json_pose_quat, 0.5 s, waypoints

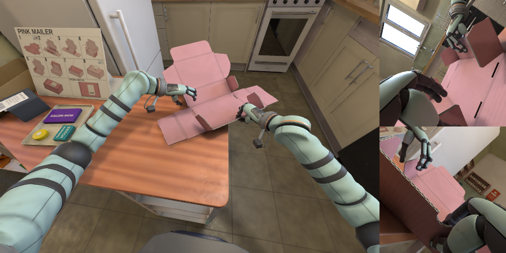R 603 -109 838, 42 30 -86, 70 49 52, 0, tips 13 29 103, 17 38 104, 3 39 104. L 639 102 868, 32 -29 -90, -25 89 -38, 48, tips 13 -9 104, 18 -70 106, 3 -70 105. Base. Head 9 38. Camera 203 13 1263, 61 12 -79, 14 -99 -4
{"right": {"position": [0.603, -0.109, 0.838], "rotation": [0.123, 0.447, 0.854, 0.238], "gripper": 0.000, "thumb": [0.013, 0.029, 0.103], "index": [0.017, 0.038, 0.104], "middle": [0.003, 0.039, 0.104]}, "left": {"position": [0.639, 0.102, 0.868], "rotation": [0.139, -0.153, 0.963, -0.175], "gripper": 0.048, "thumb": [0.013, -0.009, 0.104], "index": [0.018, -0.070, 0.106], "middle": [0.003, -0.070, 0.105]}, "base": [0.000, 0.000, 0.000], "head": [0.149, 0.663]}

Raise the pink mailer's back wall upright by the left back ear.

{"right": {"position": [0.587, -0.097, 0.839], "rotation": [0.099, 0.502, 0.842, 0.172], "thumb": [0.017, 0.059, 0.087], "index": [0.015, 0.018, 0.091], "middle": [0.005, 0.030, 0.099]}, "left": {"position": [0.621, 0.104, 0.928], "rotation": [0.121, -0.195, 0.958, -0.172]}}
